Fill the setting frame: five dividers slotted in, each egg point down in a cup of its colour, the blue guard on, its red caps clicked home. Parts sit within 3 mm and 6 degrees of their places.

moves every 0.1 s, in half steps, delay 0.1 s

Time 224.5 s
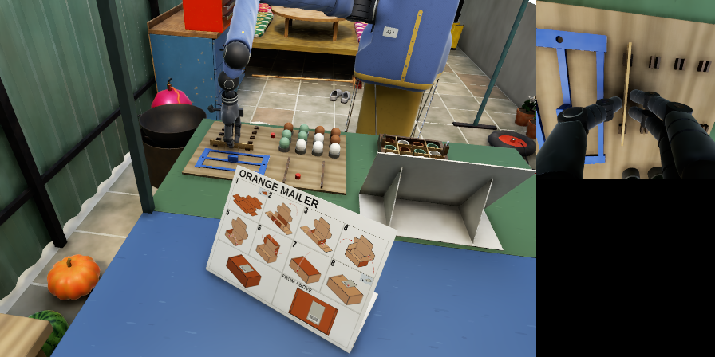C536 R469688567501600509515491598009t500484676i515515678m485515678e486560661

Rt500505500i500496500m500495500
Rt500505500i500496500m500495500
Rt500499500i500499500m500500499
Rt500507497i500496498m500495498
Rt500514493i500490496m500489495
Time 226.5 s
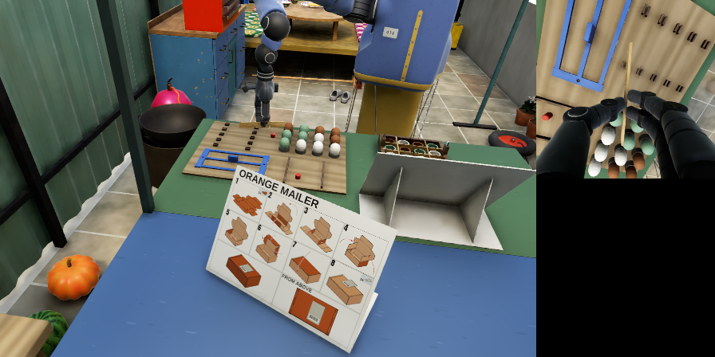C536 R506663566498600508478492597000t500490676i515511677m485510678e491541661

R616498498500474498500
R614496496500474498500
R614496496500474498500
R616496496500474498500e531494453
R616496496500474500500e535490451
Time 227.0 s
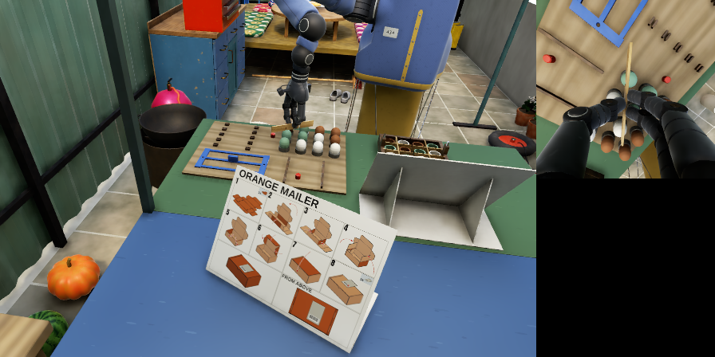C536 R536663566496600507456492589000t500490676i515511677m485510678e498538651

R616498496500474500500e538490448
R616498496500474498500e540494446
R616496498500474498500
R614498498500474498500
R614498498500474500500
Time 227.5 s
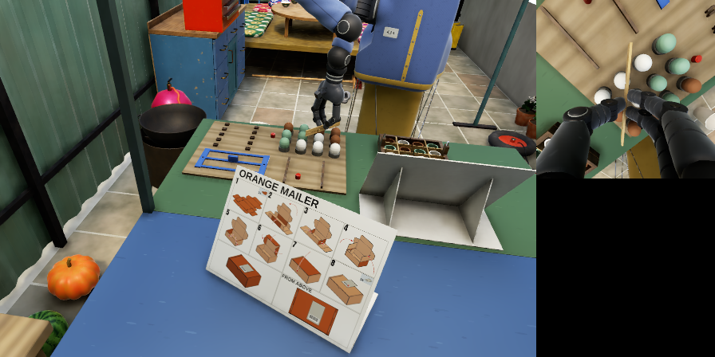C536 R563663565494600506438491578000t500490676i515510677m485510678e507535639

R614498496500472500500e555494441
R614496496500472498500e559492441
R616496496500474498500e561494444
R616496498500474500500
R614498498500474500500
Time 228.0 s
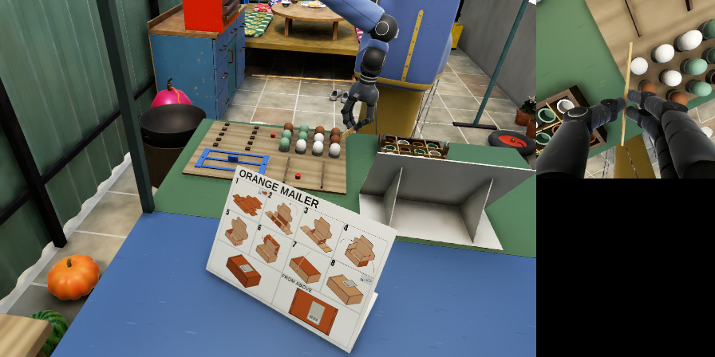C536 R592663564493600505421491561000t500490676i515510677m485510678e523533624

R614496496500474498500
R614498496500474498500
R614496496500474500500e576496448
R616498498500474500500e584494450
R616498498500474500500e586498452
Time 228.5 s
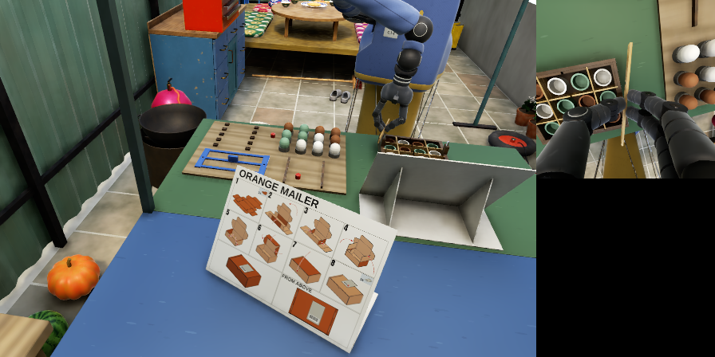C536 R624663563492600504408491538000t500490676i515511677m485510678e548531607

R614502498500474498500e583504456
R606512498498478498500
R592522498498482500500
R557540498
R524550500500496498500
